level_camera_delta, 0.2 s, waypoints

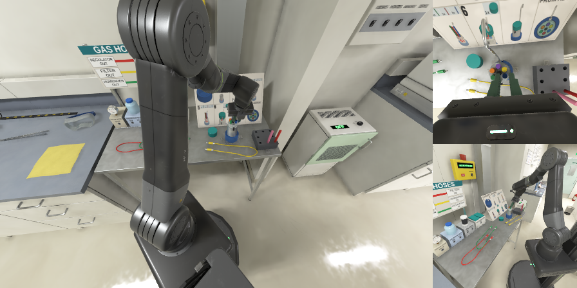R 105 503 570, -4 94 34, 99 0 11, 18. Base. Camera 664, 0 78 63, 100 0 0

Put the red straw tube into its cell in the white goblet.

R514493496500500500507 B500500500
